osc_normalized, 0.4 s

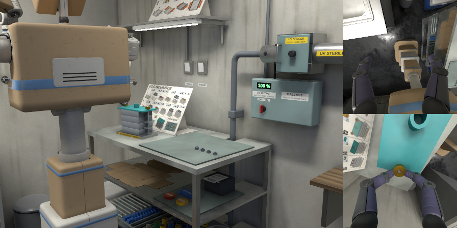R 467 -476 179, 0 0 -100, -47 88 0, 20, tips 0 -20 145, 0 17 145. L 431 124 398, 1 0 -100, -1 -100 0, 126, tips 0 75 146, 0 -74 147. Base. Camera -1263 429 458, 80 -58 -18, -59 -81 -1

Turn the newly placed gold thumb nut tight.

[-0.002, 0.001, 0.001, 0.000, 0.000, 0.000, 0.62, 0.000, -0.200, 0.088, 0.000, 0.259, 0.150, -0.002, 0.001, 0.001, 0.000, 0.000, 0.000, -1.00, 0.000, 0.000, 0.000, 0.000, 0.000, 0.000, 0.000, 0.000, 0.000]
